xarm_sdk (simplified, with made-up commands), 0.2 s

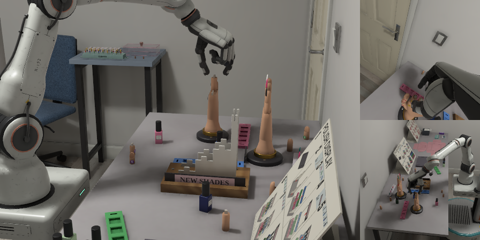R 523 521 232, -1 19 -98, 100 9 1, 25, tips 21 34 177, 22 99 179, 9 62 105, -14 57 93, -31 56 84. Base. Camera 696 -1104 627, -17 93 -33, 98 18 -1
arm.set_servo_cartesian([523.5, 521.1, 231.6, 179.7, -10.8, 95.3])
arm.set_gripper_position(155)
arm.move_thumb(21.3, 34.3, 176.6)
arm.move_index(22.0, 99.1, 178.6)
arm.move_middle(9.1, 61.8, 105.2)
arm.move_ring(-14.0, 57.2, 93.4)
arm.move_little(-30.8, 55.9, 84.2)
base.move(0.0, 0.0, 0.0)

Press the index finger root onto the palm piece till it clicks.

arm.set_servo_cartesian([541.3, 525.9, 240.1, 180.0, -3.7, 95.5])
arm.set_gripper_position(153)
arm.move_thumb(21.5, 34.4, 176.6)
arm.move_index(21.9, 98.7, 178.6)
arm.move_middle(9.0, 62.0, 105.4)
arm.move_ring(-14.0, 57.9, 92.9)
arm.move_little(-30.5, 55.9, 84.4)
base.move(0.0, 0.1, 0.0)
